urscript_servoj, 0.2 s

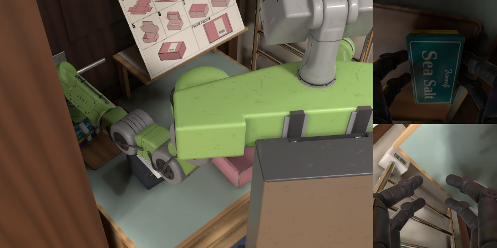R joints -1 -34 84 79 53 -139 -36, 488 -190 136, 34 0 -94, 0 100 0, 30, tips 18 -23 146, 18 23 146, -18 22 146, -18 -22 146. L joints 44 30 40 32 47 -123 -132, 507 576 29, 8 -3 -100, 66 75 3, 67, tips 18 42 146, 18 -42 146, -18 -42 147, -18 42 146. Torso joints 644. Base. Camera -604 252 1140, 71 -2 -71, -6 -100 -4
servoj([-0.0207, -0.5861, 1.4590, 1.3746, 0.9246, -2.4300, -0.6268]) # right
rq_move(195) # right
set_thumb([0.018, -0.023, 0.146]) # right
set_index([0.018, 0.023, 0.146]) # right
set_middle([-0.018, 0.022, 0.146]) # right
set_ring([-0.018, -0.022, 0.146]) # right
servoj([0.7604, 0.5177, 0.6914, 0.5544, 0.8211, -2.1430, -2.3035]) # left
rq_move(119) # left
set_thumb([0.018, 0.042, 0.146]) # left
set_index([0.018, -0.042, 0.146]) # left
set_middle([-0.018, -0.042, 0.147]) # left
set_ring([-0.018, 0.042, 0.146]) # left
set_torso([0.644])
set_base([0.000, 0.000, 0.0000])

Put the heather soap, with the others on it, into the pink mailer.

rq_move(194) # right
set_thumb([0.018, -0.024, 0.147]) # right
set_index([0.018, 0.023, 0.147]) # right
set_middle([-0.018, 0.023, 0.146]) # right
set_ring([-0.018, -0.023, 0.146]) # right
servoj([0.7626, 0.5315, 0.6700, 0.5418, 0.8206, -2.1315, -2.3115]) # left
rq_move(118) # left
set_base([0.000, 0.000, 0.0001])
